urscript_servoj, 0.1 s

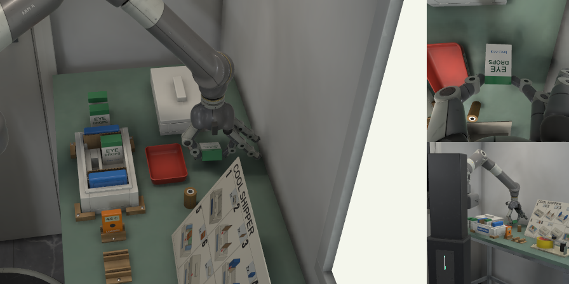R joints -3 65 -41 86 37 55 -34, 632 -255 60, 3 -2 -100, 80 -60 3, 52, tips 0 -39 176, 30 123 159, 0 36 178, -30 118 163. Torso joints 873. Base. Camera -331 -1225 1394, 51 51 -69, 74 -67 4
servoj([-0.0508, 1.1331, -0.7076, 1.4946, 0.6512, 0.9670, -0.5984])
rq_move(168)
set_thumb([0.000, -0.039, 0.176])
set_index([0.030, 0.123, 0.159])
set_middle([0.000, 0.036, 0.178])
set_ring([-0.030, 0.118, 0.163])
set_torso([0.873])
set_base([0.000, 0.000, 0.0000])

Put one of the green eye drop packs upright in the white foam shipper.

servoj([-0.0795, 1.1173, -0.7210, 1.4864, 0.6242, 0.9967, -0.5674])
rq_move(172)
set_thumb([0.000, -0.038, 0.176])
set_middle([0.000, 0.035, 0.178])
set_ring([-0.030, 0.123, 0.159])
set_base([0.000, 0.000, -0.0002])
